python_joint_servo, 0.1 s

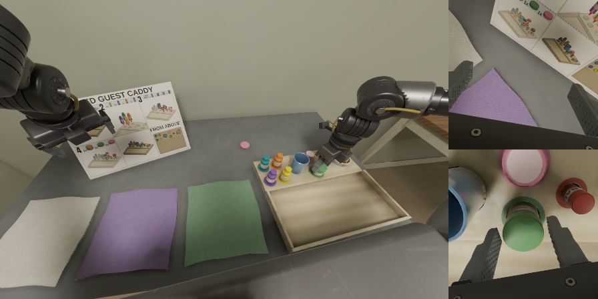R joints 119 69 -126 125 -77 3 -52, 386 -447 73, 0 0 -100, 26 -96 0, 54. L joints 142 27 -125 131 -75 7 -142, 482 285 264, 40 28 -87, 57 -82 0, 110. Torso joints 662. Base. Head -11 49. Camera 127 -16 555, 65 -13 -75, -20 -98 0
right.servo_j([2.079, 1.201, -2.203, 2.176, -1.346, 0.056, -0.911])
right.gripper.move(0.054)
left.servo_j([2.481, 0.467, -2.176, 2.291, -1.301, 0.130, -2.479])
left.gripper.move(0.110)
torso.move(0.662)
base.move(0.000, 0.000, 0.000)
head.move(-0.200, 0.850)

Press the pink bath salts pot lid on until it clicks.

right.servo_j([2.100, 1.201, -2.192, 2.183, -1.367, 0.078, -0.904])
left.servo_j([2.481, 0.468, -2.176, 2.292, -1.301, 0.129, -2.478])
